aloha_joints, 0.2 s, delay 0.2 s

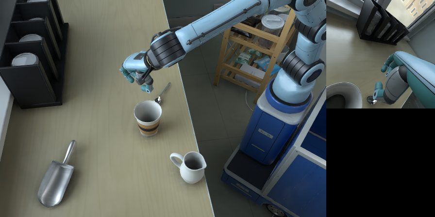R joints -64 13 20 72 -39 67 78, 657 586 110, 0 -7 -100, 100 -3 0, 21, tips 20 29 129, 20 83 130, 7 52 88, -12 48 79, -25 46 71. Camera 183 1082 873, 36 -49 -79, -80 -60 1
[-1.122, 0.229, 0.354, 1.249, -0.677, 1.170, 1.361, 0.18, 0.020, 0.029, 0.129, 0.020, 0.083, 0.130, 0.007, 0.052, 0.088, -0.012, 0.048, 0.079, -0.025, 0.046, 0.071]

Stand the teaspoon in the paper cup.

[-1.132, 0.052, 0.428, 1.453, -0.690, 0.999, 1.295, 0.22, 0.020, 0.025, 0.128, 0.020, 0.086, 0.129, 0.007, 0.052, 0.088, -0.012, 0.048, 0.079, -0.025, 0.046, 0.071]
